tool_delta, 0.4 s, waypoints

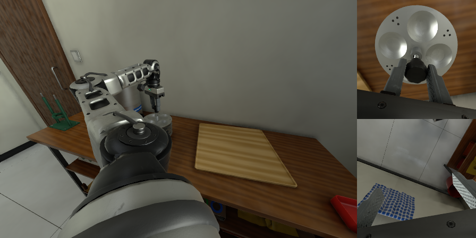R 360 -31 -343, 0 100 0, -31 0 95, 110. L -125 284 598, 0 100 0, -73 0 69, 32. Base. Head 72 31. Camera 483, 0 51 86, 100 0 0

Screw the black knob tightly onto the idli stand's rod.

R500500500 L500500505500500500490 E499500
